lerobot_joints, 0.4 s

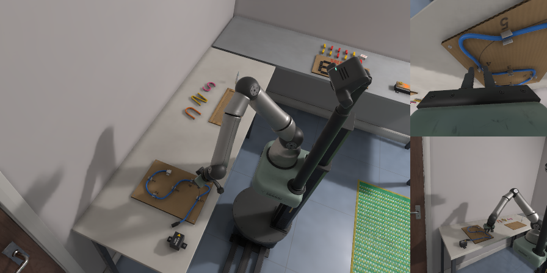R joints -14 40 50 121 -78 58 -46, 386 318 48, 44 -15 -89, 32 95 0, 21. Torso joints 474. Base. Camera 138 1029 1276, 20 -61 -76, -92 -39 7
{"j1.pos": -14.2, "j2.pos": 40.0, "j3.pos": 49.8, "j4.pos": 121.0, "j5.pos": -77.7, "j6.pos": 57.5, "j7.pos": -45.7, "grip.pos": 19, "t1.pos": 474.0, "forward.pos": 0.0, "left.pos": 0.0, "turn_left.pos": 0.0}

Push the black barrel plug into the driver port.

{"j1.pos": -13.8, "j2.pos": 40.3, "j3.pos": 50.2, "j4.pos": 120.0, "j5.pos": -75.3, "j6.pos": 57.8, "j7.pos": -45.6, "grip.pos": 19, "t1.pos": 474.0, "forward.pos": 0.0, "left.pos": -0.1, "turn_left.pos": 0.0}
